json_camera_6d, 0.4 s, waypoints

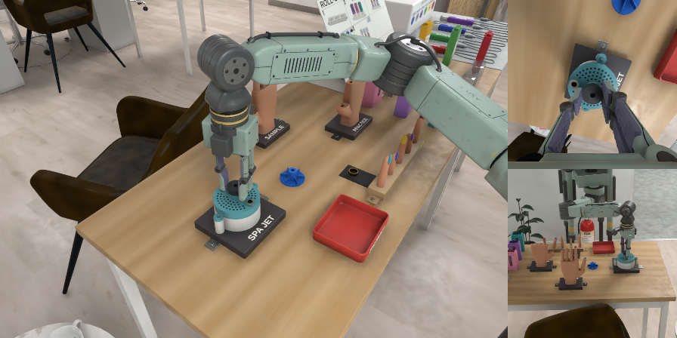R -37 29 711, 2 77 63, 93 22 -30, 31. Base. Camera 579, -3 -77 -64
{"arm": {"position": [-0.037, 0.029, 0.711], "rotation": [0.371, -0.597, 0.712, 0.928, 0.218, -0.301], "gripper": 0.031}, "base": [0.000, 0.000, 0.000]}

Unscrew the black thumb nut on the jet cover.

{"arm": {"position": [-0.037, 0.026, 0.710], "rotation": [-0.429, -0.569, 0.701, 0.903, -0.292, 0.315], "gripper": 0.000}, "base": [0.000, 0.000, 0.000]}
